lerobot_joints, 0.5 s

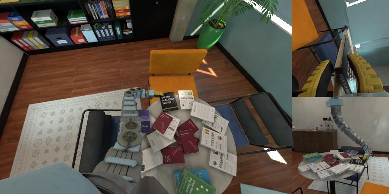R joints -37 14 -8 2 92 32 40, 625 182 755, 67 -72 -18, 13 -13 98, 36. Torso joints 287. Base. Camera 260 40 1610, 26 26 -93, 70 -71 0
{"j1.pos": -36.8, "j2.pos": 13.8, "j3.pos": -8.2, "j4.pos": 2.1, "j5.pos": 91.6, "j6.pos": 31.7, "j7.pos": 39.6, "grip.pos": 39, "t1.pos": 286.7, "forward.pos": 0.0, "left.pos": 0.0, "turn_left.pos": 0.0}

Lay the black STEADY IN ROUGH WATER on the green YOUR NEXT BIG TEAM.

{"j1.pos": -36.6, "j2.pos": 13.7, "j3.pos": -8.4, "j4.pos": 2.3, "j5.pos": 91.3, "j6.pos": 31.7, "j7.pos": 39.4, "grip.pos": 0, "t1.pos": 286.6, "forward.pos": 0.0, "left.pos": 0.0, "turn_left.pos": 0.0}
